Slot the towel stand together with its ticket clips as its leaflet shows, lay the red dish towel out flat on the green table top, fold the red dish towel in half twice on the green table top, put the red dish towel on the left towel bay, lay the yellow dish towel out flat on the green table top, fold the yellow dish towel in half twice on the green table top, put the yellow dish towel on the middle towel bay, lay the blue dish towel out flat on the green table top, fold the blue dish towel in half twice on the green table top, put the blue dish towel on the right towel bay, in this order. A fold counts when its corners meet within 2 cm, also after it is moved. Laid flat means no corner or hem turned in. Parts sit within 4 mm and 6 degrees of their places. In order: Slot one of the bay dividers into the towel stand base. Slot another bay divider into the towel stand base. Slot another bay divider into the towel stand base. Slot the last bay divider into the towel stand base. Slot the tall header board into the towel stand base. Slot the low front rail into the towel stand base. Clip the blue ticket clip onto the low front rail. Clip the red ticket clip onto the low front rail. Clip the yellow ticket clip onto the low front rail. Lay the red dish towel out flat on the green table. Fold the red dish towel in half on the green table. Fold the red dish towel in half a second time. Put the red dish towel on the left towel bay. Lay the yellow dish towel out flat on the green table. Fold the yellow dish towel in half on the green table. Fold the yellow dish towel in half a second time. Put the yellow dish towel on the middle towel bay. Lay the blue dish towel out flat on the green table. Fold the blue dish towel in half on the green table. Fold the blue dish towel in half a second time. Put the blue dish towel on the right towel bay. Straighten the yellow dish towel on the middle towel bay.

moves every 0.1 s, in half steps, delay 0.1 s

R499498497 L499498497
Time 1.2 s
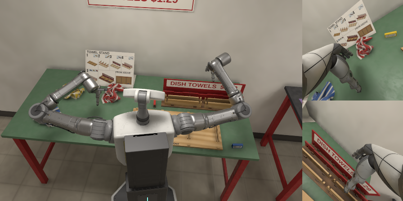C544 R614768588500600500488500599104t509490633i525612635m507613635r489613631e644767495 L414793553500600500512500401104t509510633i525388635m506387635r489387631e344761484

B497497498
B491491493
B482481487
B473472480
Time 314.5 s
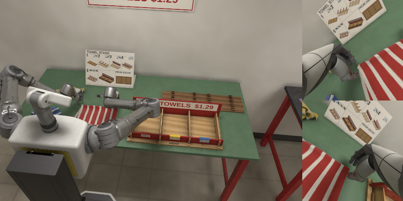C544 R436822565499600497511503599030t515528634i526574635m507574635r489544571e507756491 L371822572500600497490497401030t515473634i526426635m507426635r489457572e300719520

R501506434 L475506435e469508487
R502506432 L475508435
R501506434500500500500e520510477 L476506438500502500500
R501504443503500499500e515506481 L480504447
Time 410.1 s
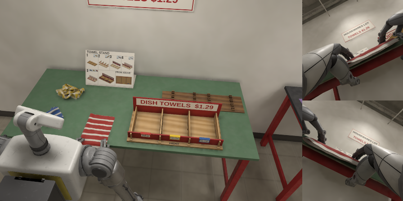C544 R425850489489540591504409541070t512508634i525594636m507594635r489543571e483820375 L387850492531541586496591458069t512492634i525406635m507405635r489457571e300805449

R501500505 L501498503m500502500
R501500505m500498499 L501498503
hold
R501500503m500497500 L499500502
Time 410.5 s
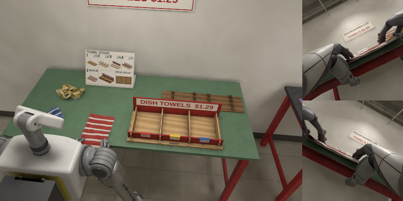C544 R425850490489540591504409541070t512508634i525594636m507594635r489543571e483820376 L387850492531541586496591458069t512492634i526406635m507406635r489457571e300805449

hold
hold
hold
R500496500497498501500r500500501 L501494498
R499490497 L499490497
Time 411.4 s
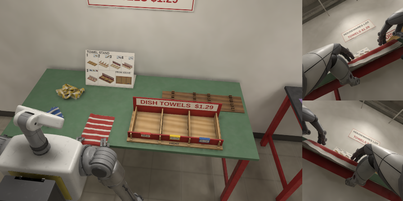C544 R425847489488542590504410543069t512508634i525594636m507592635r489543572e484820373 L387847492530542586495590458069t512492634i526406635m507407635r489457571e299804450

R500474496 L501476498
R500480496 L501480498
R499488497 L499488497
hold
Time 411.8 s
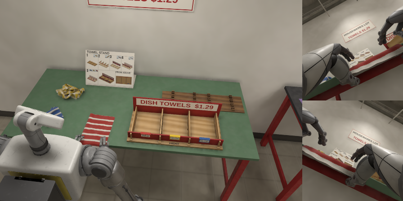C544 R424842488488542590504410543070t512508634i525594636m507593635r489543572e485819371 L387842492530542586495590458069t512492634i526406635m507406635r489457571e297802450

hold
hold
R499498497t501503500i500497500m500497500 Lt500498500i500504500m500503500
R500498496t501505500i500495500m500495500 L499496497t501496500i500505500m500505500
R499498495m500495500 L500496496i500505500m500505500
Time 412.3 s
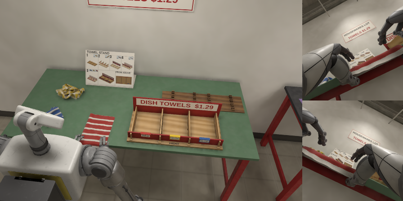C544 R424842488488542590504410543067t512509634i525592636m507592635r489543572e485819370 L387842492530542586495591458067t512491634i525408635m507408635r489457571e296802450

R499496495500502500500t501505500i500495500m500495500 Lt501496500i500505500m500505500
R499496495t501504500i500495500m500495500 L500498496t501496500i500505500m500505500
R500498496t501504500i500495500m500495500 L499496495t501496500i500505500m500505500
R500498496t501504500i500495500m500495500 Lt501496500i500505500m500505500
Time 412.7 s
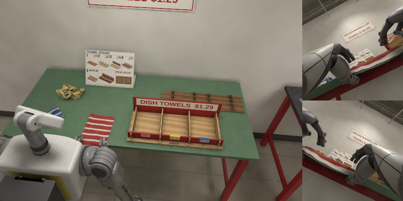C544 R424841487489542590505410543055t513515634i525586636m507586635r489543572e484819369 L387841491530542586495591458056t513486634i525415635m507414635r489457571e296802450

R500498496t501504500i500495500m500495500 L500498496t501496500i500505500m500505500
R500496496t501504500i500495500m500495500 L500498496t501496500i500505500m500505500
R499496495t501504500i500495500m500495500 L500496496t501496500i500505500m500505500
Rt501504500i500495500m500495500 L499496495t501496500i500505500m500505500e503496506
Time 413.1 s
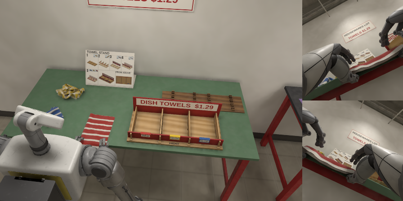C544 R424841487489542590505410543044t513519634i525580636m507580635r489543572e484819369 L387841491530542586495591458045t513482634i525421635m507420635r489457571e296802450

R499498495t501504500i500495500m500495500 Lt501496500i500505500m500505500e503498506
R500498496t501504500i500495500m500495500 L499498497t501496500i500505500m500505500
R500498496i500495500m500495500 L499496497t501496500i500505500m500505500
R500496496t501503500i500495500m500495500 L500496496t501496500i500505500m500505500
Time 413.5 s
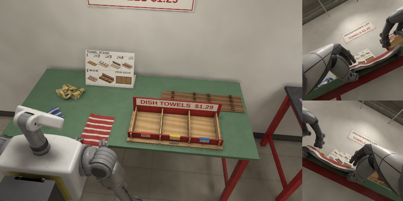C544 R424841486489542590505410543034t514524634i525574636m507573635r489543572e484819368 L387841490530542586495591458034t514477634i525427635m507426635r489457571e296802451

R499496495t501503500i500494500m500495500 L500498496t501496500i500505500m500505500
Rt501504500i500494500m500495500 L500498496t501496500i500505500m500505500
R500498496i500494500m500495500 L500496496t501496500i500505500m500505500
R500496496502502501500t501504501i500494500m500495500 Lt501496500i500505500m500505500
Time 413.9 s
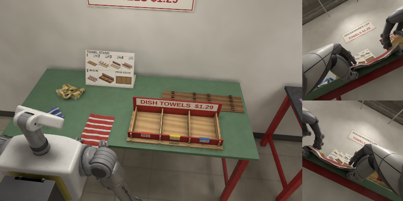C544 R424840485489542590505410543023t515528634i525567636m507567635r489543572e484819368 L387840489530542586495591458023t515473634i525433635m507433635r489457571e296802451

R499496495i500494500m500495500 L499498495t501496500i500505500m500505500
R499498495t501504500i500494500m500495500 L499498495t501496500i500505500m500505500
R500498496t501506500i500494500m500495500 Lt501496500i500505500m500505500
Rt501506500i500494500m500495500 L499496497t501496500i500505500m500505500
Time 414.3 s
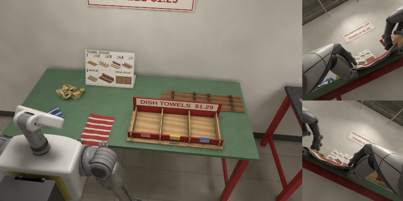C544 R424840485489541590505409542013t515532634i525560636m507561636r489543572e484819367 L386840489530542586495591458013t516468634i526439636m507439635r489457571e296802450

Rt501505500i500494499m500495500 Lt501496500i500506500m500505500
R499498497t501506500i500493499m500494500 Lt501496500i500506500m500505500
Rt501506500m500494500 Lt501496500i500506499m500505500
Rt501506500 Lt501496501m500505500
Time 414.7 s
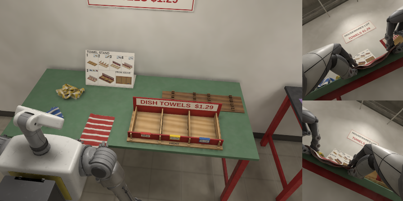C544 R424840485489541590506409542002t516537635i526554635m507556636r489543572e484819367 L386840489530542586495591458003t516464634i526444636m507444636r489457571e296802450

Rt501504499i499499499m500498498 Lt501495500
Rt502517495i498493497m499491495r500500498 Lt501493500
Rt503529489i496488495m498485492r500500497 Lt501491498i499504499m500505497
Rt505538483i494484493m498481490r500500497 Lt502479493i497510496m499512494r500499498
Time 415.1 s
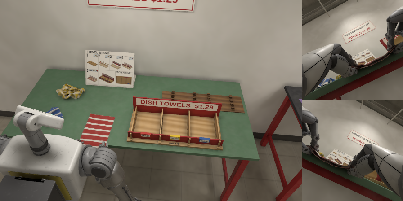C544 R424840484489541590506409542000t516537635i526551635m507554636r489543571e484819367 L386840489530542586495591458001t516463636i526447635m507445637r489457571e296802450

Rt505538483m497482489r500500497 Lt504467486i494516493m498517490r500500497
Rt505538483i494486493r500500497 Lt505464483i493517492m496519488r500500497
Rt505538483r500500497 Lt505464483r500500497
Rt505537483m497482489r500500497 Lt505464483m497519488r500500497
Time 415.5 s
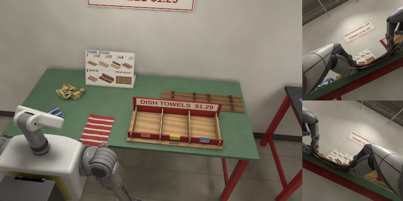C544 R424840484489541590506409542000t516538635i526551635m508554637r489543567e484819367 L386840489530541586495591458000t517461635i528449635m508445637r489457568e296802450

Rt505537483r500501497 Lt504465484r500500497
Rt505537483i495484492r500501497 Lt504465484r500500497
Rt505537483r500501497 Lt504465484r500499497
Rt505537483r500501497 Lt504465484r500499497
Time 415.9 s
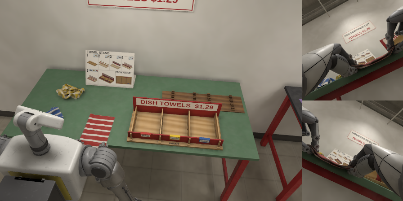C544 R424840484489541590505409542000t516538635i525552635m508554637r489544563e484819367 L386840489530542586495591458000t517461635i528448635m508446637r489456565e296802450

Rt505537483 Lt504465484r500499497
R500498500t505537483r500501499 Lt504465484r500499498
R500492500t505537483r500502499 L502494501t504465484r500499498
R501484503498500499500t505537483 L501486503t504465484r500498499
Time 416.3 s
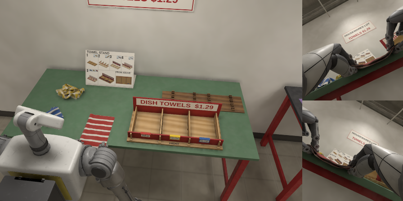C544 R424840484489541590505409542000t516538635i526551635m508554637r489545561e484819367 L386840489530542586495591458000t517461635i528448635m508446637r489455561e296802450

R501474505494498499500t505537483 L500474507496502500500t504465484
R502464513491498499500t505537483 L502464513491502499500t504465484
R502460520487500502500t505537483e470506480 L504458521487500502500t504465484
R504458525482502503500t505537483e444510473 L504456525482500503500t504465484
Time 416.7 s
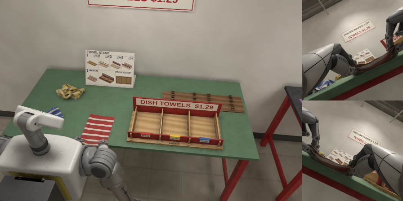C544 R424834487489546588505412547000t516538635i526551635m508554637r489547560e484819365 L387834491531546584495588454000t517461635i528448635m508446637r489453560e293799452

R504458530476500502500t505537483 L505458531477500503500t504465484
R505460531476500502500t505537483e373516471 L504460532476500502500t504465484e486466529
R507466527478502501500t505537483i494485493e354514481 L504470530480500502500t504465484e490470526
R506472522485502503500t505537483e385506499 L503476523485500503500t504465484e493476521
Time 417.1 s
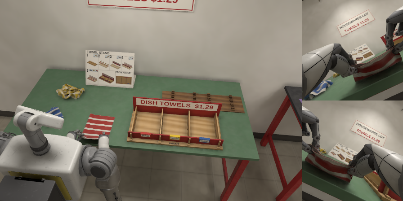C544 R425826493488560579506421561000t516538635i526551635m508554637r489547560e465822359 L388826498530560575493579439000t517460635i528448635m508446637r489453560e290793457

R502476520489500503500t505537483 L502482520486500501500t504465484
R503480523485500503500t505538483m497482489 L505480524483500502500t504465484
R508482530476502502500t505538483e606508588 L510478531477500503500t504466484
R507482536471502502500t505538483e587502602 L510476535474500506500t504466484
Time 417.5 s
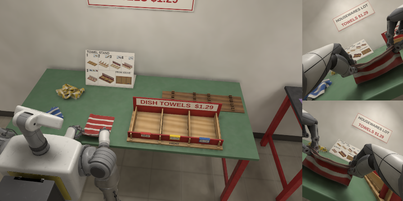C544 R426822498486569571508429570000t516538635i526550634m507554636r489547560e461823364 L388823503529569566492571430000t517460635i528448635m508446637r489453560e288788461

R504480537468500503500t505538483 L506476538472500505500t504466484
R504478537468500503500t505536483 L503476539471500502500t504466484
R504478537470500504500t505536483 L505478540471500502500t504466484e501454535
R505482540470500504500t505536483 L505482540472500505500t504466484
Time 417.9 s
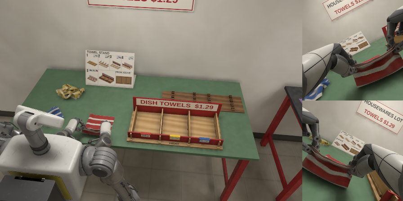C544 R427819506485583554509446584000t517539635i527550634m507551635r489547560e475823386 L389819511527582550491554416000t517460635i528448635m508445637r489453560e287780467

R507488541471500502500t505536483 L508486539472500505500t504466484
R508494539471500502500t505536483 L508492539472500505500t504466484
R508496539470502504500t505536483 L507496541472500505500t504466484
R507498541470502504500t505536483 L507498541472500505500t504466484e512452535
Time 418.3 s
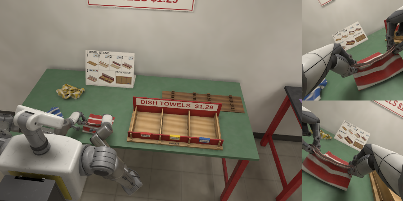C544 R428818515483592535510466594000t517539635i527550634m507551635r489547560e478820405 L391818520525592531489535407000t517460635i528448635m508445637r489453560e288771474

R507500541470500504500t505536483 L507500543470500504500t504466484
R507502541470500504500t505536483 L508502542470500504500t504466484
R507506541473500503500t505536483e499468573 L508506542472500505500t504466484
R507510541473500503500t505536483 L508510542472500505500t504466484
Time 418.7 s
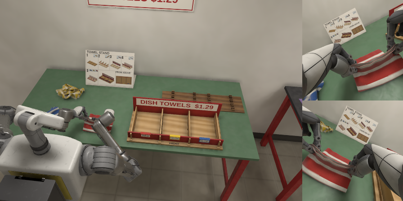C544 R429819523481597514511488599000t517539635i527550635m507551635r489547560e477815422 L392819528523597510489513402000t517460635i528448635m508445637r489453560e290762481

R508516542472500505500t505536483 L507516543472500505500t504466484
R507520543470500504500t505536483 L506520545472500505500t504466484
R508522542473502503500t505536483 L507522543473500503500t504466484
R507524541474502501500t505536483 L508524542473500503500t504467484e545474526
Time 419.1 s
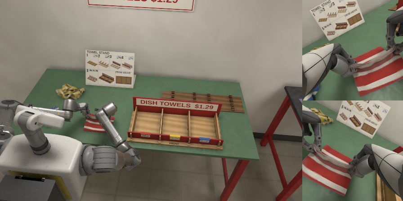C544 R430823532478597493510510599000t517539635i527551635m507551635r489547560e475809436 L393823537520597489488491401000t517459634i528447635m508445637r489453560e297755486

R506528538476500502500t505536483 L507526541475498504500t504467484
R506528533479500504500t505536483 L507526536477498503500t504467484
R506528529482500503500t505536483 L505528531482500503500t504467484
R505524524486500501500t505536483 L504524525487500502500t504467484
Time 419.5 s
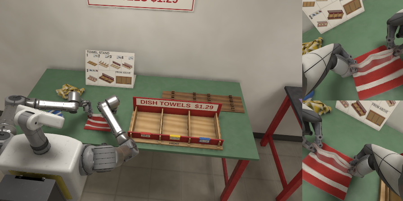C544 R431830539476594475510528595000t517539635i527551635m507551635r489547560e472802447 L395830546518594471489473404000t517459634i528447635m508445637r489453560e306751491

R503518515491500499500t505536483 L502518517490500501500t504467484
R502510508496500500500t505536483 L502508508t504467484
Rt505536483 Lt504467484
Rt505536483 L499498497t504467484
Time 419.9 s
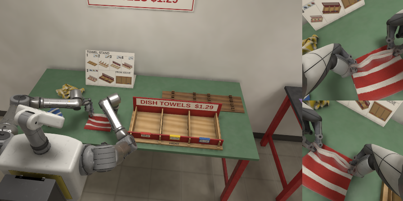C544 R432833543476592468510535593000t517539635i527551635m507551635r489547560e470798452 L395833549517592465489466406000t517459634i528447635m508445637r489453560e312752493

Rt505536483 Lt504467484
Rt505536483 Lt504467484
Rt505536483 Lt504467484
Rt505536483 L501498498499500502500t504467484
R500498500t505536483 L500498500497500501500t504467484
